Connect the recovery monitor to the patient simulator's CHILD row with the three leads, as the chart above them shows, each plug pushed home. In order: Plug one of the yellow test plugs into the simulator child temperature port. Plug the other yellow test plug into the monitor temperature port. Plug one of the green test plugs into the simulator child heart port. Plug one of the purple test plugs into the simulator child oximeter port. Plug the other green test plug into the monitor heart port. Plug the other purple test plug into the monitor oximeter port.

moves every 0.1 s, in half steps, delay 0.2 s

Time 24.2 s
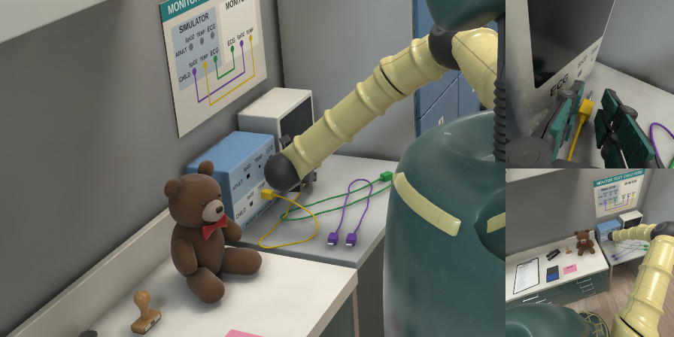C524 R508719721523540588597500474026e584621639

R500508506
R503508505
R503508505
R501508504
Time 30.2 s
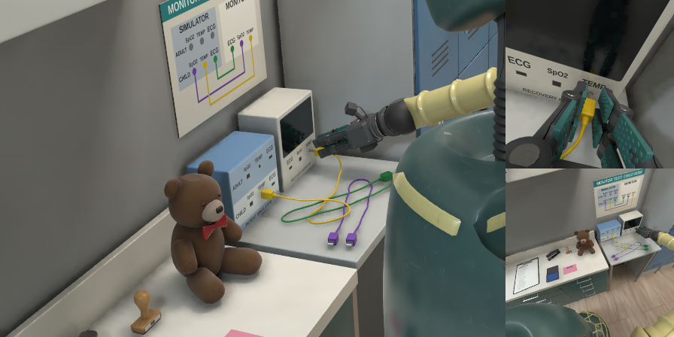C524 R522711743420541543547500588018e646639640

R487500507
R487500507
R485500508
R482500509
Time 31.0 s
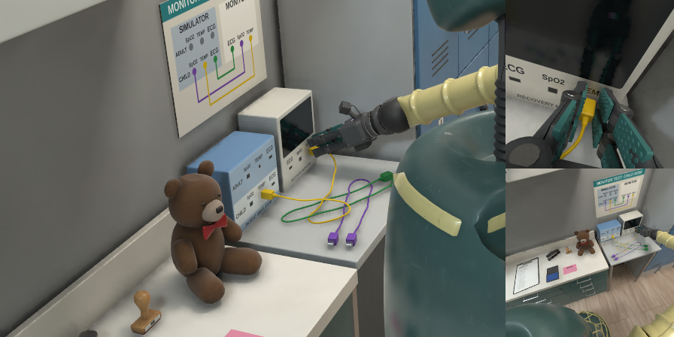C524 R518711745420542542546500589018e641639641

R480500510
R477500514
R497502501500500500500
hold
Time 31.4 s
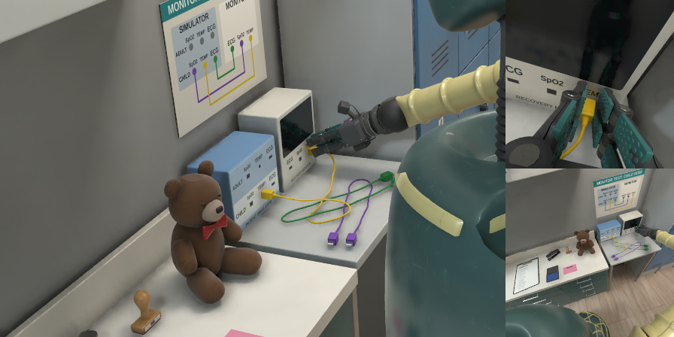C524 R518711745420543542546500589018e639638641

hold
R492500500502500501500
R494500500
R496500501
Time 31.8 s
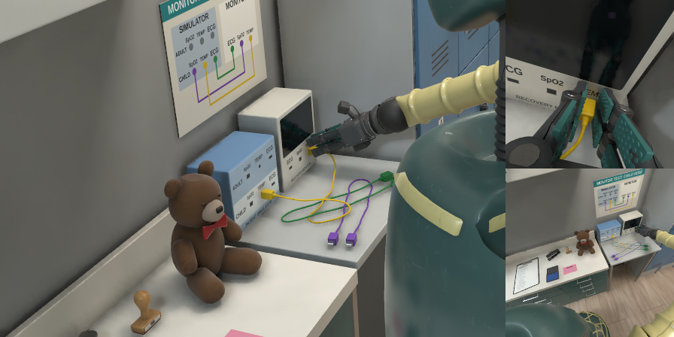C524 R518711745420542542547500589018e640639641

R497500501
R500500500
R503500497
R503500497502502501500
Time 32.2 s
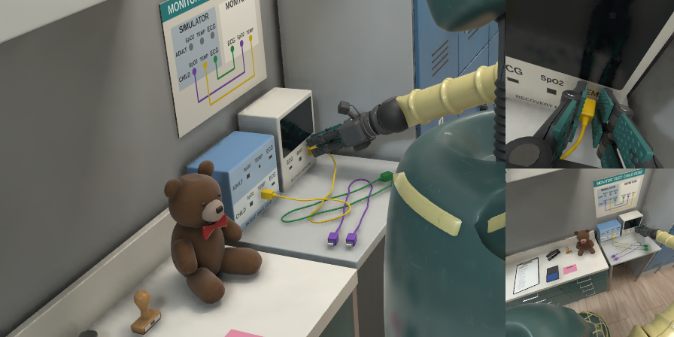C524 R518711745420542542546500589018e641639641

hold
hold
R498498499
hold
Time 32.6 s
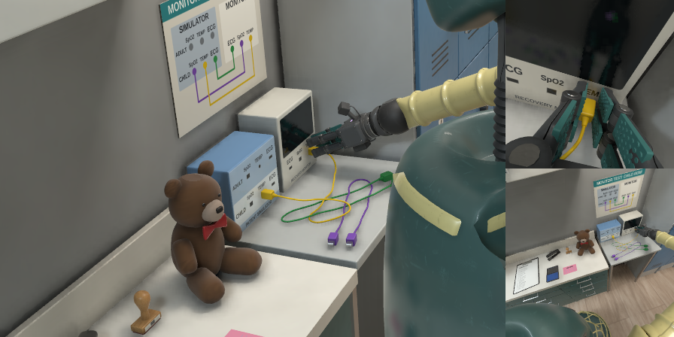C524 R518711745420541543547499588018e642640641

hold
hold
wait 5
R500498500500500500514
hold
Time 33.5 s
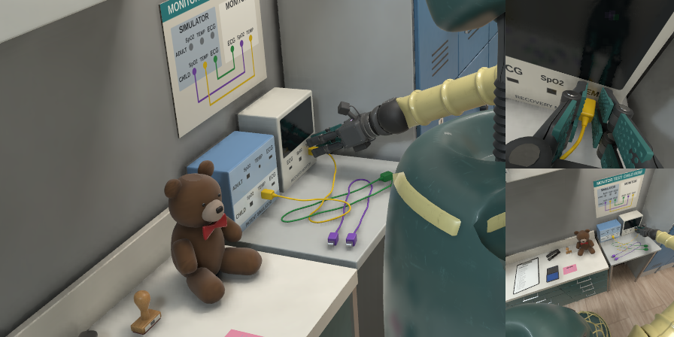C524 R518711745420542543547499588018e641640641

hold
R497500497
hold
hold
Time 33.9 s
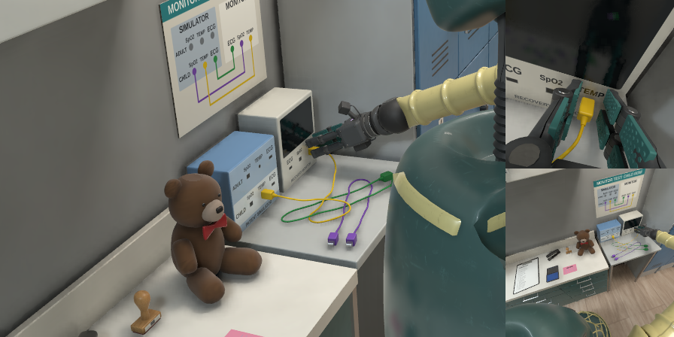C524 R518711745420542543547499588032e641639641

hold
R506494495
R513488493
R518478491498502499500
R519472487497506497500
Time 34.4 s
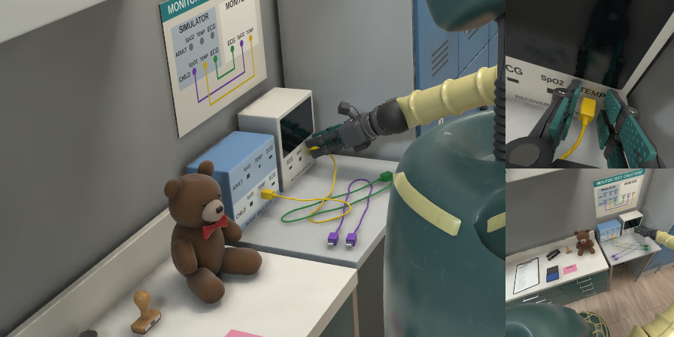C524 R519711744420542543547499588032e643639640

R520472483496516492500
R524476478493524489500
R526482470490534486500
R528492465488544484500
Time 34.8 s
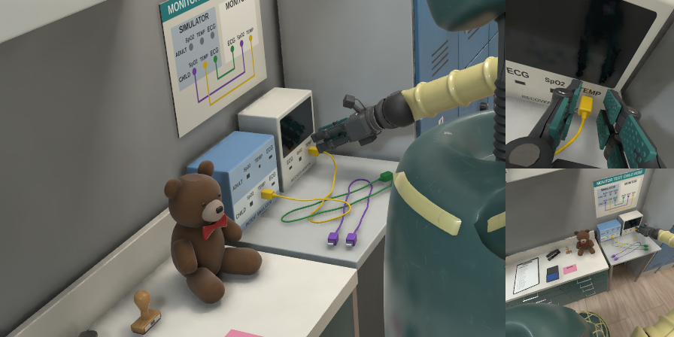C524 R523706741425545548554500584032e646626638

R534498458490552486500
R537500455492554491500
R540504452494556494500
R541508450495558494500e471458491
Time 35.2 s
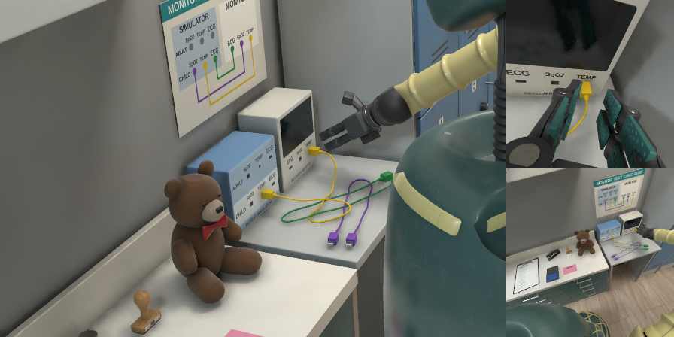C524 R530704733448555566579500562032e640605634

R538510447499558496500e468470496
R538510445501556498500e465480499
R540510447501556498500
R541512450501558498500
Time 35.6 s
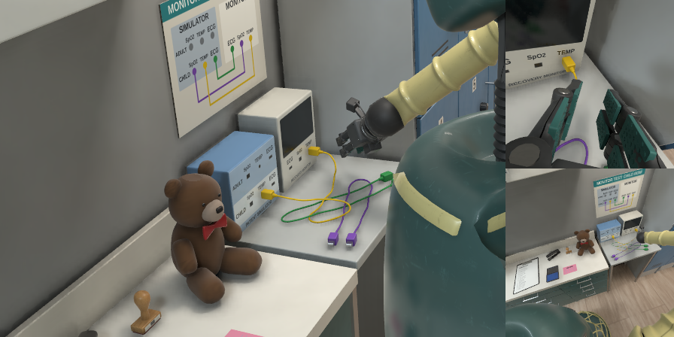C524 R540706721484557581598500520032e636599633

R538514451503558499500
R538516453507556498500
R538518460512556495500
R537522468515554492500
